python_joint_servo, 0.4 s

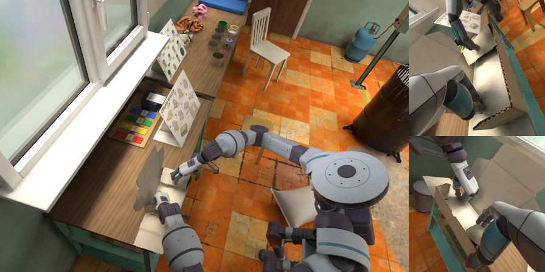R joints 92 38 -51 112 50 -81 29, 761 -66 78, 2 0 -100, 87 49 1, 93, tips 21 2 153, 30 114 155, 6 115 155. L joints 127 45 -102 96 79 -37 -13, 854 118 23, 29 12 -95, -43 90 -2, 0, tips 21 -44 152, 26 -60 153, 6 -61 153. Torso joints 269. Base. Camera 629 639 1328, 8 -64 -77, -95 -27 13
right.servo_j([1.610, 0.656, -0.890, 1.958, 0.875, -1.416, 0.506])
right.gripper.move(0.093)
right.move_thumb(0.021, 0.002, 0.153)
right.move_index(0.030, 0.114, 0.155)
right.move_middle(0.006, 0.115, 0.155)
left.servo_j([2.216, 0.779, -1.787, 1.683, 1.374, -0.647, -0.226])
left.gripper.move(0.000)
left.move_thumb(0.021, -0.044, 0.152)
left.move_index(0.026, -0.060, 0.153)
left.move_middle(0.006, -0.061, 0.153)
torso.move(0.269)
base.move(0.000, 0.000, 0.000)

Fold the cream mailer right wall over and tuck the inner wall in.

right.servo_j([1.608, 0.680, -0.879, 1.910, 1.031, -1.346, 0.265])
right.gripper.move(0.082)
right.move_thumb(0.021, 0.007, 0.153)
right.move_index(0.030, 0.107, 0.155)
right.move_middle(0.006, 0.110, 0.155)
left.servo_j([2.202, 0.771, -1.796, 1.667, 1.380, -0.643, -0.239])
left.move_thumb(0.025, -0.070, 0.141)
left.move_index(0.028, -0.044, 0.146)
left.move_middle(0.007, -0.054, 0.149)
